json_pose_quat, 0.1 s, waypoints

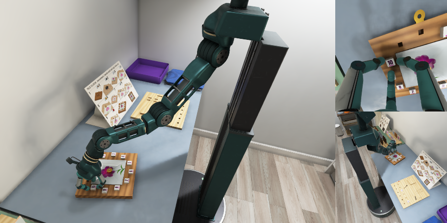R 475 403 53, 0 0 -100, -56 -83 0, 32, tips 0 -26 153, 20 12 152, -21 12 152. Base. Camera 118 841 857, 12 -79 -60, -97 -21 9
{"arm": {"position": [0.475, 0.403, 0.053], "rotation": [0.000, -0.956, 0.293, 0.000], "gripper": 0.032, "thumb": [0.000, -0.026, 0.153], "index": [0.020, 0.012, 0.152], "middle": [-0.021, 0.012, 0.152]}, "base": [0.000, 0.000, 0.000]}

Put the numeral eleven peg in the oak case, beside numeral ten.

{"arm": {"position": [0.477, 0.318, 0.082], "rotation": [0.000, -0.955, 0.295, 0.003], "gripper": 0.035, "index": [0.022, 0.013, 0.152], "middle": [-0.022, 0.013, 0.152]}, "base": [0.000, 0.000, -0.001]}
